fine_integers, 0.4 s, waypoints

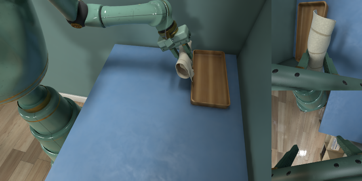R 348 12 262, 0 0 -100, 0 100 0, 110. L 47 647 110, 27 45 -85, -43 -74 -53, 34. Base. Camera 509 384 593, -60 6 -80, 23 97 -11
34813,1202,26233,-8,-31415,2,11000,4651,64672,10970,-25095,6761,-1975,3443,0,0,0

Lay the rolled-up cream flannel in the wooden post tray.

34806,1178,26230,-7,-31414,-4,11000,4661,65133,11007,-25197,6060,-1825,2419,4,1,1
